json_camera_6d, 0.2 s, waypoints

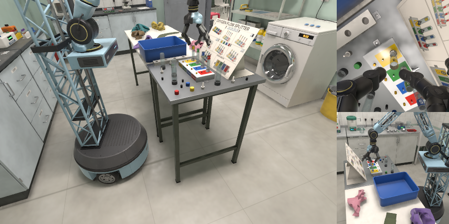R 161 -460 1153, 7 80 60, 96 11 -26, 23, tips 0 -24 175, 30 103 172, 0 22 178, -30 104 172. Base. Camera 1290, -5 -80 -60
{"arm": {"position": [0.161, -0.460, 1.153], "rotation": [0.273, -0.597, 0.755, 0.959, 0.108, -0.261], "gripper": 0.023, "thumb": [0.000, -0.024, 0.175], "index": [0.030, 0.103, 0.172], "middle": [0.000, 0.022, 0.178], "ring": [-0.030, 0.104, 0.172]}, "base": [0.000, 0.000, 0.000]}

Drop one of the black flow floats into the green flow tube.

{"arm": {"position": [0.129, -0.465, 1.112], "rotation": [0.459, -0.558, 0.692, 0.885, 0.218, -0.411], "gripper": 0.024, "thumb": [0.000, -0.025, 0.175], "index": [0.030, 0.119, 0.162], "middle": [0.000, 0.022, 0.178], "ring": [-0.030, 0.120, 0.161]}, "base": [0.000, 0.000, 0.000]}
